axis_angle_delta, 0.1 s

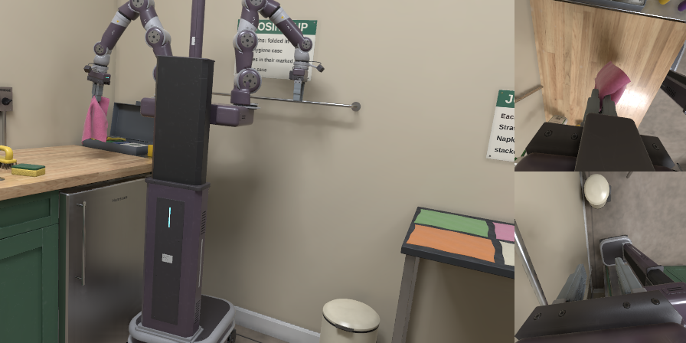R 169 -388 1273, 0 0 -100, -100 -1 0, 54. L 17 525 1190, 3 15 -99, -15 -98 -15, 9. Base. Camera -1638 -755 1270, 95 27 -18, 29 -95 9

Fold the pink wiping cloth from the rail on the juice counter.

left position: -2.3 -1.2 -0.9; rotation: -0.96 0.26 -0.01 2.6; gripper: 0.4
base: 0.0 0.0 0.0
